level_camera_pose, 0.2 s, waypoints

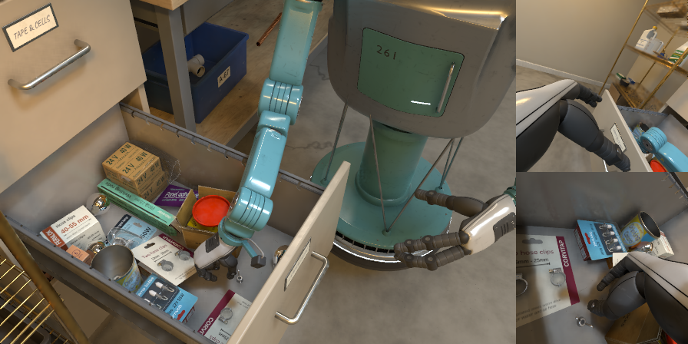R -80 865 496, 18 98 2, -98 18 -7, 11, tips 15 28 124, 15 65 125, 6 44 74. L 236 543 404, -81 41 42, 46 -2 89, 96, tips 15 12 123, 21 -106 124, 4 -106 125. Camera 1335, 0 73 68, 100 0 0
R480716374518598502402518493011t500500500i500500500m500500500 L559636351419541542546498589096t500500500i500500500m500500500

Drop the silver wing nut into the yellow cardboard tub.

R486716375528596503404528490011
